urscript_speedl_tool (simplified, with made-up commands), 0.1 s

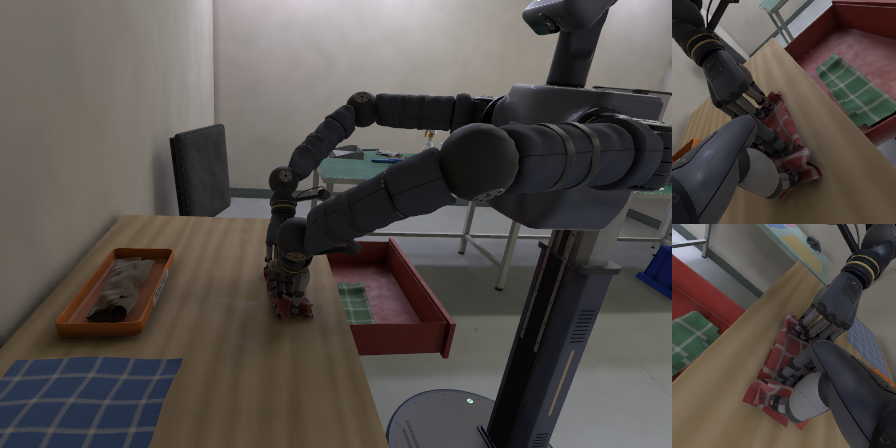R -71 461 860, 0 100 -2, 18 -2 -98, 13, tips 14 27 125, 21 53 126, 4 57 125, -12 57 122, -27 57 109. L -43 462 726, 0 100 2, 18 2 -98, 14, tips 14 -27 125, 21 -57 126, 4 -56 126, -13 -57 122, -28 -61 109. Base. Camera 1279, 3 36 93, 100 -9 0

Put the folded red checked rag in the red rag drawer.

right: speedl(in_tool([0.002, 0.014, 0.001, 0.00, 0.00, 0.00]), a=5)
right: rq_move(254)
right: set_thumb([-0.004, 0.014, -0.001])
right: set_index([0.000, 0.000, 0.000])
right: set_middle([0.000, -0.014, 0.001])
right: set_ring([0.000, -0.015, 0.000])
right: set_little([0.000, -0.015, 0.000])
left: speedl(in_tool([-0.001, -0.014, 0.004, 0.00, 0.00, 0.00]), a=5)
left: rq_move(248)
left: set_thumb([-0.001, -0.014, -0.004])
left: set_index([0.000, 0.017, -0.004])
left: set_middle([0.000, 0.017, -0.004])
left: set_ring([0.000, 0.015, 0.000])
left: set_little([0.000, 0.015, 0.000])
set_base([0.000, 0.000, 0.00])
